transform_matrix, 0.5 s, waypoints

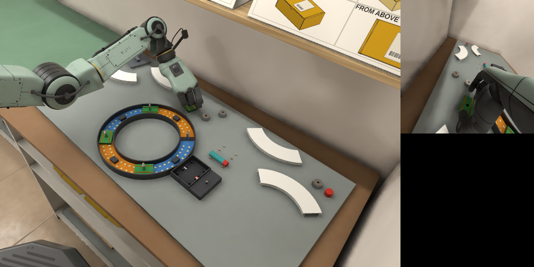R 648 -475 799, 17 -18 -97, -72 -69 0, 33, tips 21 20 133, 21 92 135, 8 52 89, -13 48 80. Base. Camera -176 -660 1510, 68 12 -72, 22 -97 5
matrix: 0.673 -0.721 0.166 0.648 -0.699 -0.693 -0.176 -0.475 0.241 0.002 -0.970 0.799; gripper: 0.033; thumb: 0.021 0.020 0.133; index: 0.021 0.092 0.135; middle: 0.008 0.052 0.089; ring: -0.013 0.048 0.080
base: 0.000 0.000 0.000

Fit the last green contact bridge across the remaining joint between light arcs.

matrix: 0.667 -0.727 0.164 0.647 -0.705 -0.687 -0.177 -0.475 0.241 0.002 -0.970 0.772
